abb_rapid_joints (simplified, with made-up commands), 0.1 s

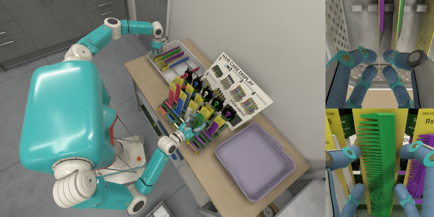R joints 22 18 -29 112 -1 -40 163, 556 -88 225, 89 43 -12, 23 -67 -71, 61, tips 0 -38 123, 38 0 123, 0 37 123, -37 0 123. L joints 48 69 -55 58 -94 77 -28, 484 582 76, 0 0 -100, 91 -42 0, 16, tips 0 15 123, 15 0 123, 0 -14 123, -15 0 123. Torso joints 509. Base. Camera 275 -353 981, 14 44 -89, 97 -23 4
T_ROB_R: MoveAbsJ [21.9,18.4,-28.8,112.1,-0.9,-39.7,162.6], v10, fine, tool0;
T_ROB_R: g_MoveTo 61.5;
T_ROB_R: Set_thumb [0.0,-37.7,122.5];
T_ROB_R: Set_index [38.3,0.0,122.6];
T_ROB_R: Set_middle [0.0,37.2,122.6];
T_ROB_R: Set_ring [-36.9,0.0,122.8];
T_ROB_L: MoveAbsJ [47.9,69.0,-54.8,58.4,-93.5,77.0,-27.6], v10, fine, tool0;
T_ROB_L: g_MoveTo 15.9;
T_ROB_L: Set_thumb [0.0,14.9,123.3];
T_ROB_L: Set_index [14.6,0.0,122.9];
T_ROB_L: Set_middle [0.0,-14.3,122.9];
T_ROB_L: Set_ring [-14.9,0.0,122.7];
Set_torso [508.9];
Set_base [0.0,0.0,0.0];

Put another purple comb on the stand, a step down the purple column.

T_ROB_R: MoveAbsJ [21.1,17.3,-28.0,112.1,0.5,-40.1,160.0], v50, fine, tool0;
T_ROB_R: g_MoveTo 46.8;
T_ROB_R: Set_thumb [0.0,-15.3,115.2];
T_ROB_R: Set_index [7.3,-3.0,111.6];
T_ROB_R: Set_middle [2.0,7.1,111.6];
T_ROB_R: Set_ring [-6.9,-3.0,110.8];
T_ROB_L: MoveAbsJ [47.2,69.2,-54.8,58.9,-93.5,76.4,-27.4], v40, fine, tool0;
T_ROB_L: g_MoveTo 15.7;
T_ROB_L: Set_index [15.1,0.0,122.5];
T_ROB_L: Set_middle [0.0,-13.9,122.3];
T_ROB_L: Set_ring [-15.8,0.0,122.7];
Set_base [-0.1,0.0,0.0];
